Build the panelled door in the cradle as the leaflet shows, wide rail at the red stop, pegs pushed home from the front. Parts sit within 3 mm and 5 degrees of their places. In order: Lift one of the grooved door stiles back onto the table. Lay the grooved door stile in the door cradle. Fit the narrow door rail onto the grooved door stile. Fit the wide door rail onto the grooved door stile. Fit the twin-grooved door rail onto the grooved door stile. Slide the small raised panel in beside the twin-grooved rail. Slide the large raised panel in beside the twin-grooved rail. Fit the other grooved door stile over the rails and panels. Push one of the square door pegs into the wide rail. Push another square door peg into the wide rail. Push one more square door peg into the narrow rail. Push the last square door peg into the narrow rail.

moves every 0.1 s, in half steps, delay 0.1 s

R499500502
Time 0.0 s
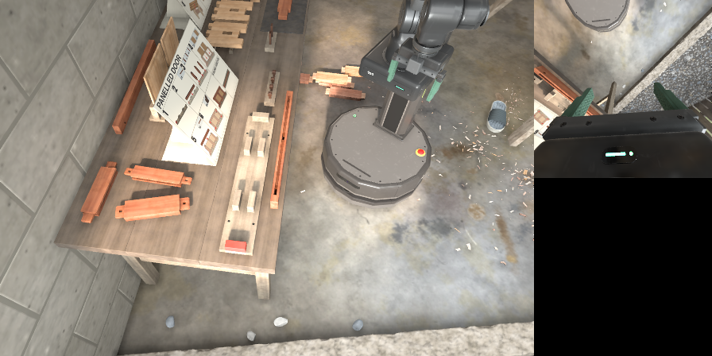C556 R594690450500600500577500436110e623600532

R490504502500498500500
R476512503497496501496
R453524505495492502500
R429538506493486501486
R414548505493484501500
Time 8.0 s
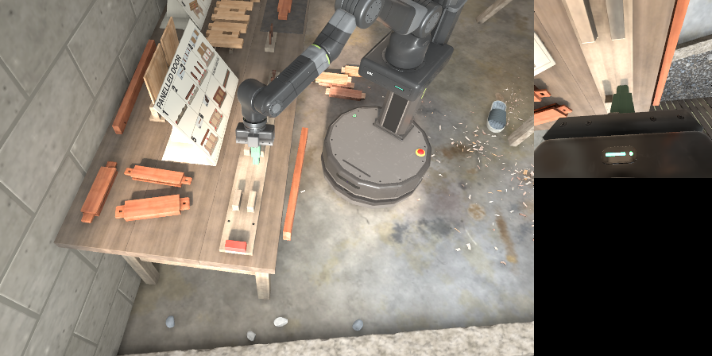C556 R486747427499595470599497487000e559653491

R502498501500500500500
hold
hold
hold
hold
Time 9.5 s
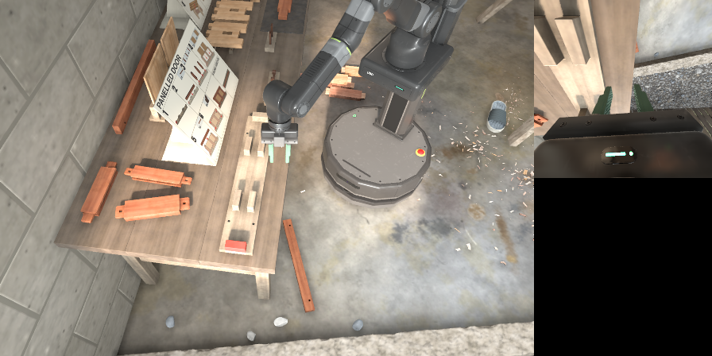C556 R508752434501597474600498497046e569640493

R600524534506488501500
R600522534506488501503
R600522534506488501500
R599522536506486501500
R592522535504488500500
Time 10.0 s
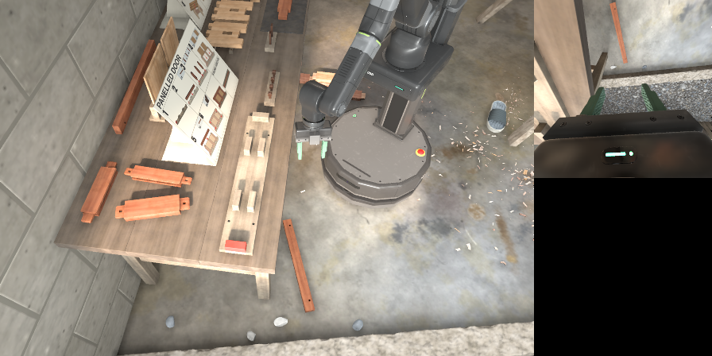C556 R534759443502598479600500508066e581631493

R583520532504490500500
R562514523504492502500
R542508515502494501500
R520502508
hold
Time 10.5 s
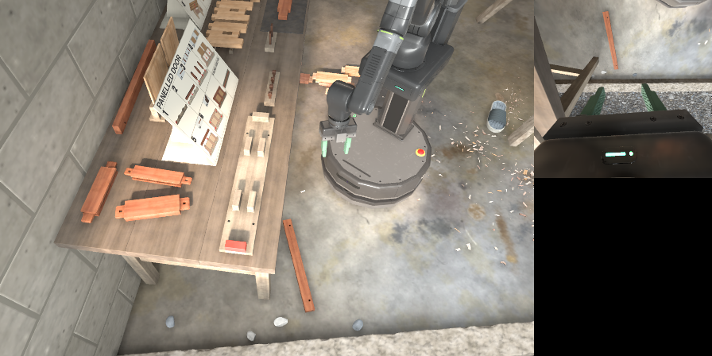C556 R553763450502598483599501517066e589627492

hold
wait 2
R499500502
hold
hold
R499498502
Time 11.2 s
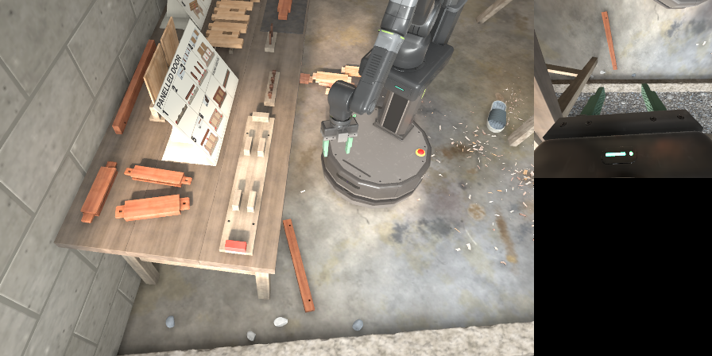C556 R554764450503598483599500517066e589627492

hold
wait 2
R502502501
R502508501e500510500
R502516501e500518500
R499520502e500524500
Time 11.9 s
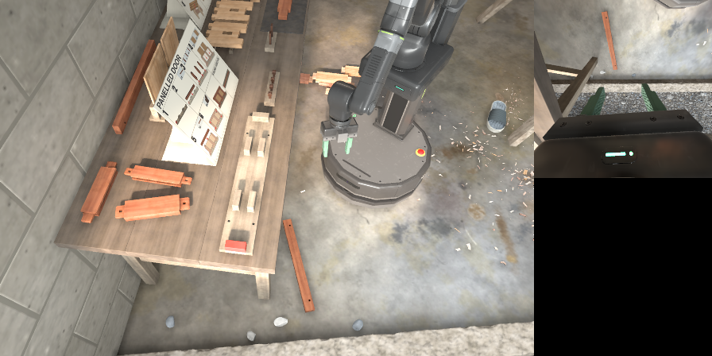C556 R554765450503598483599500517066e589627492

R499526502e500528500
R501534503e500536500
R502540501e500542500
R502544501e499546497
R500550500e497548494
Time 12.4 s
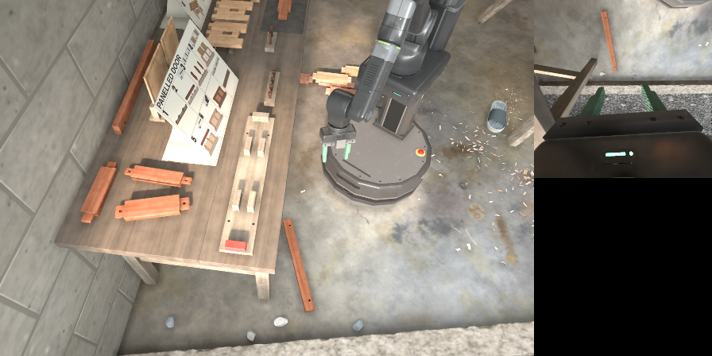C556 R554773450503598483599500517066e589636492

R499548502e496546495
R501542503e498542499
R501540503e500542500
R502540501e500542500
R502540501e500542500
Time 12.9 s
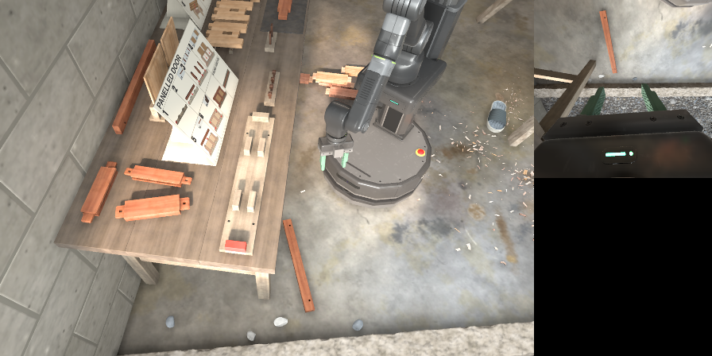C556 R554786450503598483599500517066e589648491

R502540501e500542500
R501540503e500542500
R499540502e498542499
R500538500e498542499
R500538500e500540500
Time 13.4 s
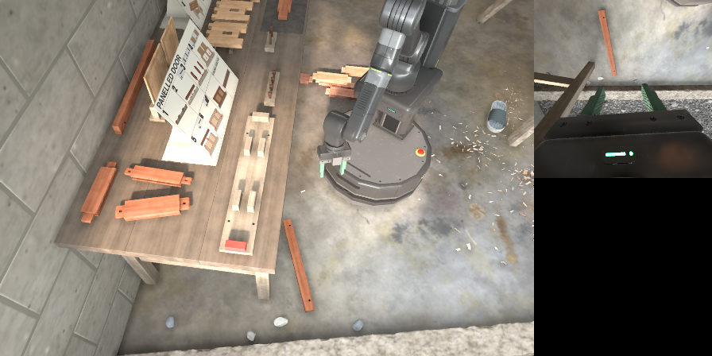C556 R554797450503598483599500517066e589659491

R502538501e500540500
R501538503e500540500
R501538503e500540500
R500538500e500540500
R500538500e500540500
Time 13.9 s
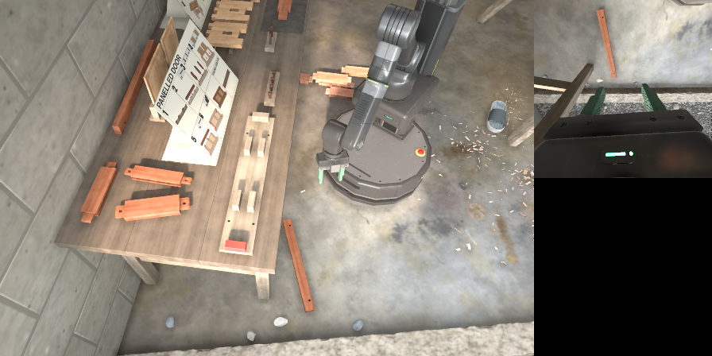C556 R554808450503598483599500517066e589670491

R502538501e500542500
R501538503e500542500
R501538503e500542500
R500542500e498544499
R500542500e498544499
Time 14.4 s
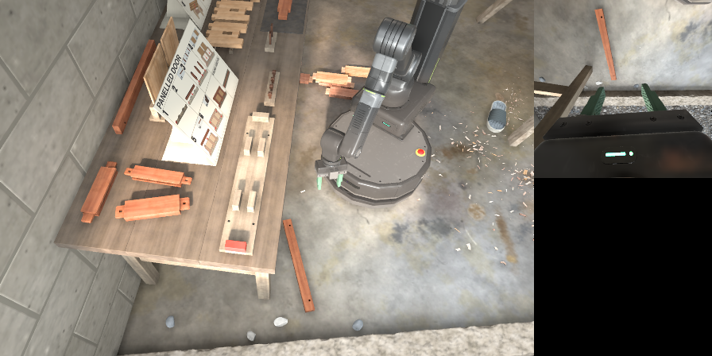C556 R554818450503598483599500517066e589681491

R500540500e500542500
R501540503e500542500
R502540501e500542500
R502542501e498544499
R500542500e498544499
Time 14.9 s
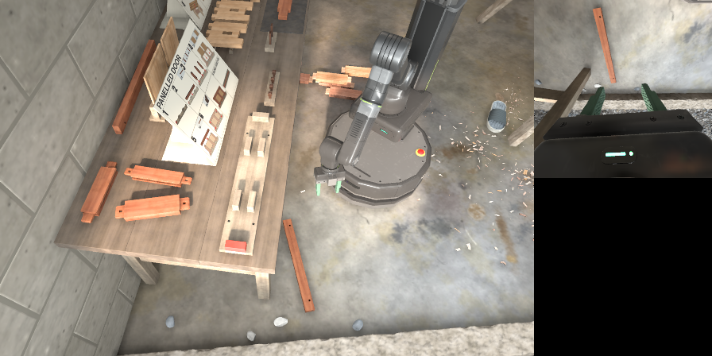C556 R554830450503598483599500517066e589692491

R499542502e498544499
R499538502e500540500
R502536501e500540500
R502538501e500540500
R502540501e498542499
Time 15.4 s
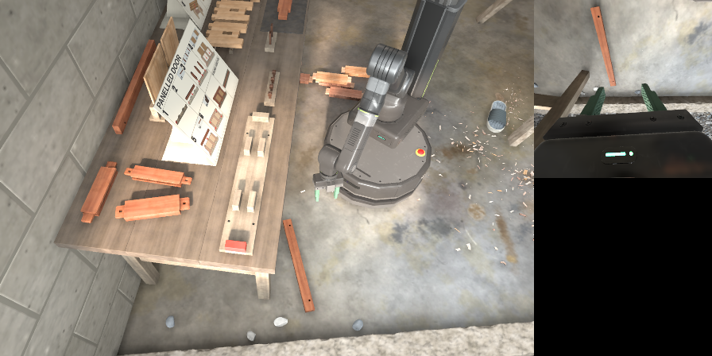C556 R554841450503598483599500517066e589703491

R500538500e500540500
R500538500e500540500
R499540502e500542500
R499542502e500544500
R500542500e500544500
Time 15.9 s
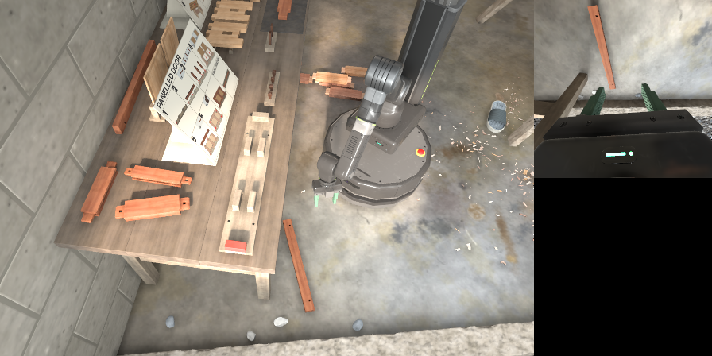C556 R554852450503598483599500517066e589714491

R502538501e502542501
R502532501e503538504
R500526500e503532506
R500520500e501524503
R500514500e500516500
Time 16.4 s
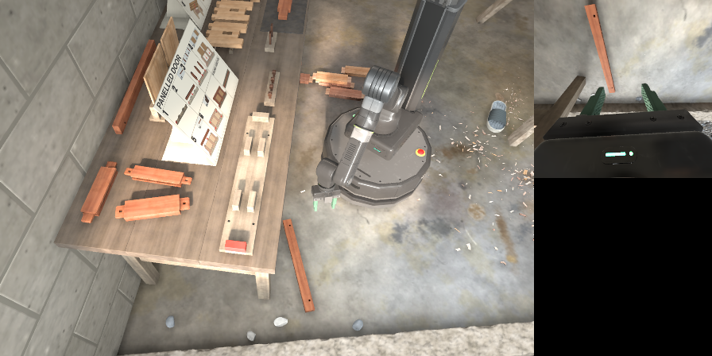C556 R554862450503598483599500517066e589725492

hold
hold
hold
hold
hold
hold
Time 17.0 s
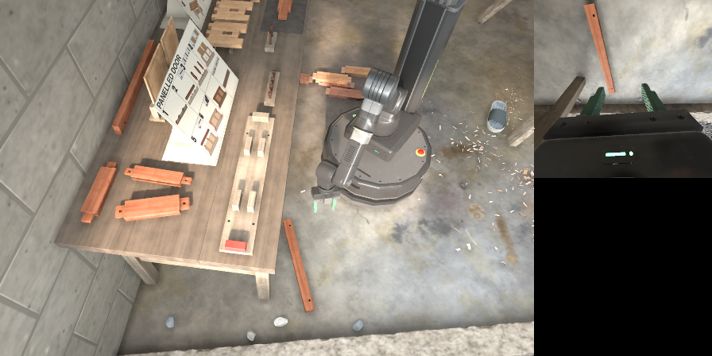C556 R554863450503598483599500517066e589726492

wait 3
R493514496
R488532489498500499500
R479558480496498498500
R472574472496498498500
R467588467496498498500
R464592465494500499500
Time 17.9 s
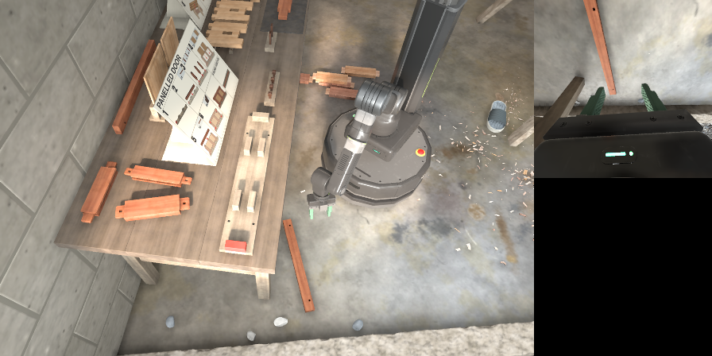C556 R549875446504598481598499518066e583736485

R464594465494500499500
R466594466494498499500
R466596466494498499500
R466596466493498501500
R466594466493498501500
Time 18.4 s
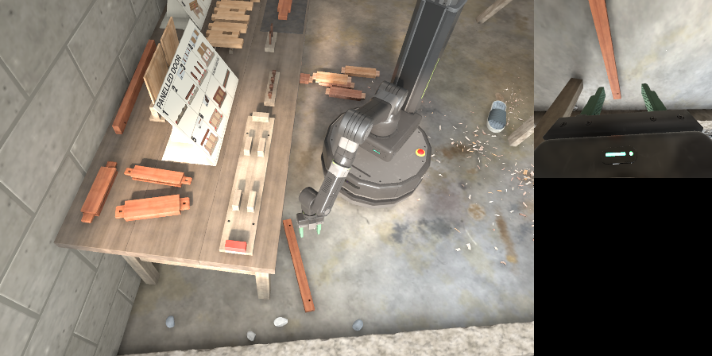C556 R540900436506597477598498519066e572760475

R466594466493500501500
R468590470493500501500
R473582474493498501500
R480560483
R489540490496500500500
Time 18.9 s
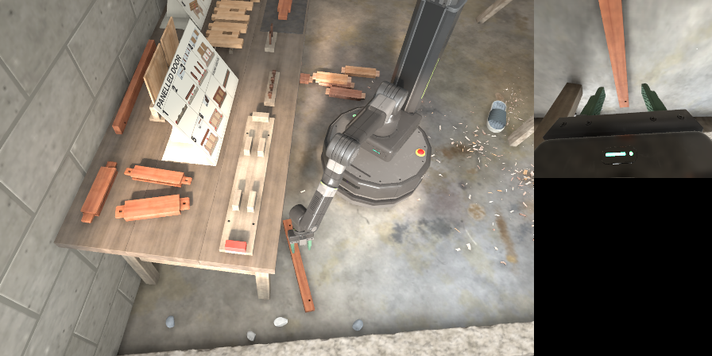C556 R531925428506596472598500520066e564787470

R495518493
hold
hold
hold
hold
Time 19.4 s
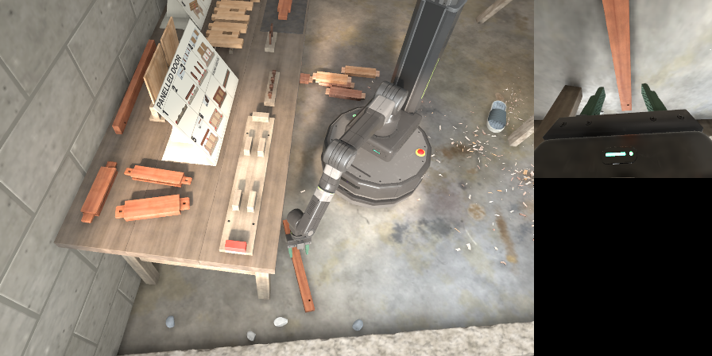C556 R530931426506595470598500520066e563793470

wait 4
R500512500
R500530500500500500497
R503554499
R500570496
R502578496498500499497
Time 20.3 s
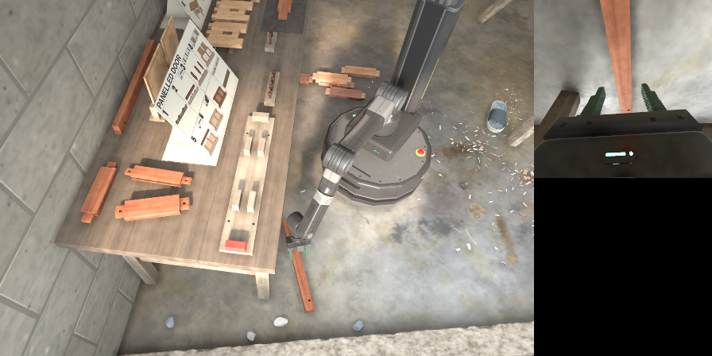C556 R530939426507595470598500521063e563799470

R501576498
R500566500
R500556500
R498540499
R500526500
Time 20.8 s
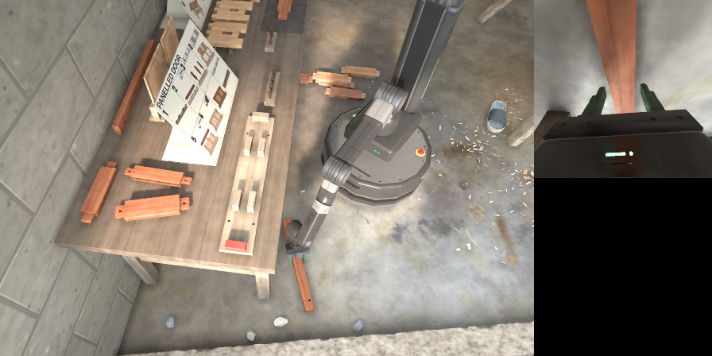C556 R530957426507595470598499521062e564819470

R500512500
hold
hold
R500498500499500502460
R500498500499500502460
R500498500500500500460
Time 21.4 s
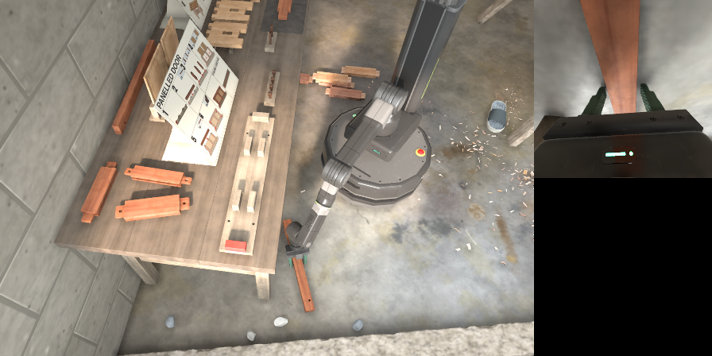C556 R530960426507595469598500521062e564823471

hold
hold
R500498500500500500460
R500498500500500500490
R500498500500500500490
R500498500500500500490
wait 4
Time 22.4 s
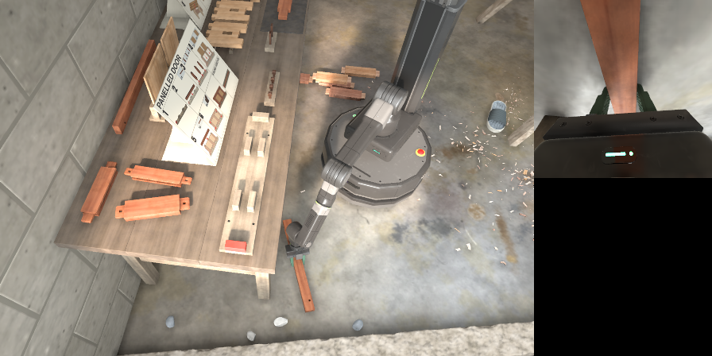C556 R530960426507595469598500521045e564823471

R500486500
R500472500
R498456499
R500448500
R500454500
R500468500
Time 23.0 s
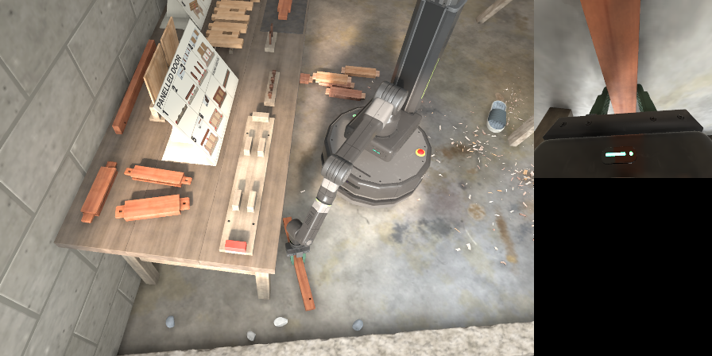C556 R530953426507595469598500520045e563815470

R500484500
hold
hold
R503480504500502500500
R503460506500504500500
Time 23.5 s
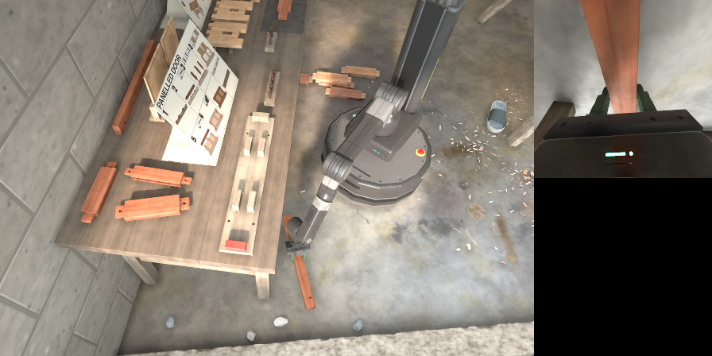C556 R530949426507595469598500521045e563811470

R504432509502506501500
R509412514503508499500
R510396515503508499500
R513392518503508499500
R513390518501510498500
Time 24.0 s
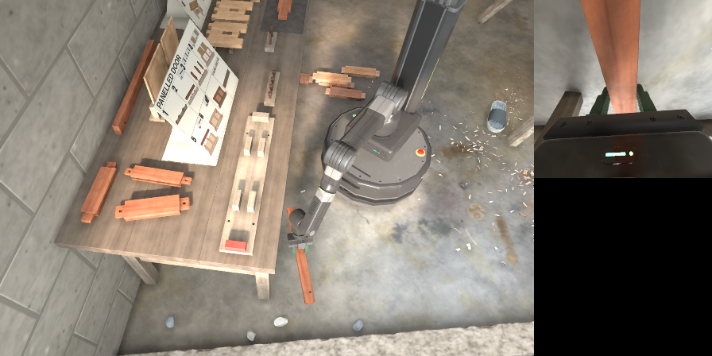C556 R532931429505595470599499514045e564791470

R513390518500510500500
R514390521500508500500
R516390522502508501500
R516390522501510498500
R516390522500510500500
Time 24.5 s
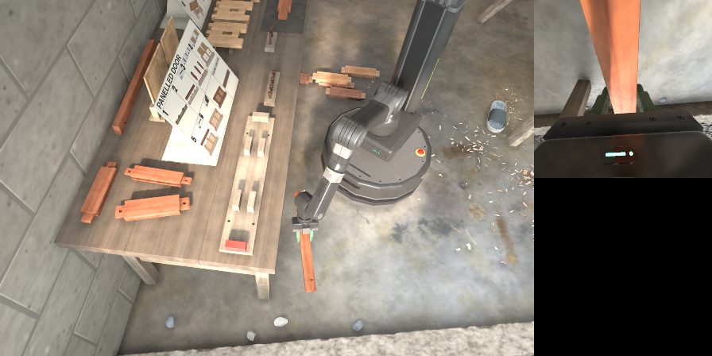C556 R535902434502596471600499506045e569763475

R515390524500508500500
R517392524500508500500
R517392524498508499500
R517392523497508501500
R518392525497508501500
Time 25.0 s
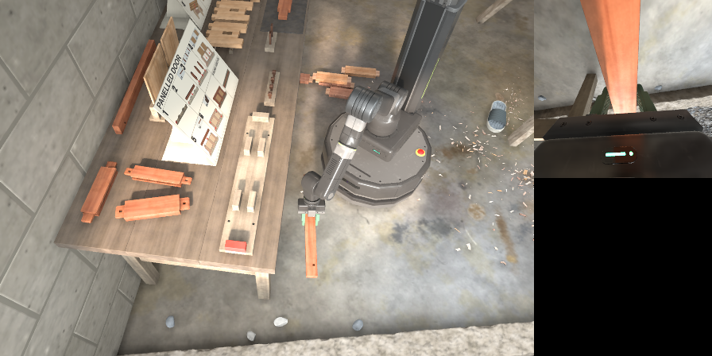C556 R540874440500595470600499497045e579738487

R518394525497510501500
R517400524499508502500
R517408523499508502500
R514430516
R508454511498504499500
